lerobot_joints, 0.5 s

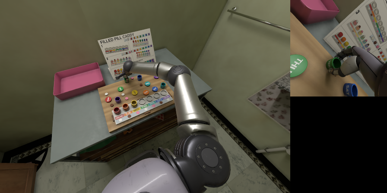R joints 95 32 68 69 73 45 -130, 666 -141 54, 0 0 -100, 100 -1 0, 32, tips 13 14 105, 20 59 106, 5 59 106, -8 33 55. Torso joints 769. Base. Head -26 55. Camera 116 -33 591, 51 -25 -82, -44 -90 0
{"j1.pos": 94.7, "j2.pos": 32.5, "j3.pos": 67.6, "j4.pos": 69.1, "j5.pos": 72.6, "j6.pos": 44.8, "j7.pos": -130.0, "grip.pos": 40, "thumb_x.pos": 13.0, "thumb_y.pos": 14.4, "thumb_z.pos": 105.0, "index_x.pos": 20.2, "index_y.pos": 59.0, "index_z.pos": 105.7, "middle_x.pos": 5.5, "middle_y.pos": 58.7, "middle_z.pos": 105.8, "ring_x.pos": -8.2, "ring_y.pos": 33.5, "ring_z.pos": 54.9, "t1.pos": 768.9, "forward.pos": 0.0, "left.pos": 0.0, "turn_left.pos": 0.0, "pan.pos": -26.1, "tilt.pos": 55.0}

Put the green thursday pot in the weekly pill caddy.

{"j1.pos": 96.6, "j2.pos": 34.2, "j3.pos": 67.5, "j4.pos": 72.4, "j5.pos": 72.2, "j6.pos": 46.3, "j7.pos": -128.9, "grip.pos": 18, "thumb_x.pos": 13.9, "thumb_y.pos": 30.5, "thumb_z.pos": 101.9, "index_x.pos": 19.1, "index_y.pos": 51.2, "index_z.pos": 103.9, "middle_x.pos": 4.5, "middle_y.pos": 51.5, "middle_z.pos": 103.2, "ring_x.pos": -8.2, "ring_y.pos": 33.5, "ring_z.pos": 51.9, "t1.pos": 768.9, "forward.pos": -0.1, "left.pos": -0.1, "turn_left.pos": 0.0, "pan.pos": -26.1, "tilt.pos": 55.0}
